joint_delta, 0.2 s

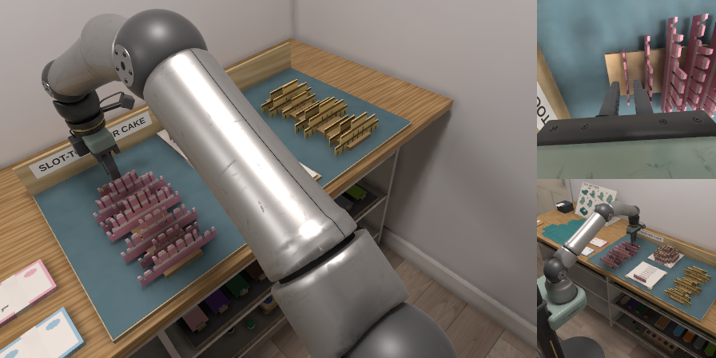R joints 3 57 15 61 -14 64 100, 711 50 73, 0 0 -100, -100 -2 0, 20. Torso joints 496. Base. Camera -3 138 600, 59 -42 -69, -64 -77 -8

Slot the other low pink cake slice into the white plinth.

R501498500504501496501500 B500500500
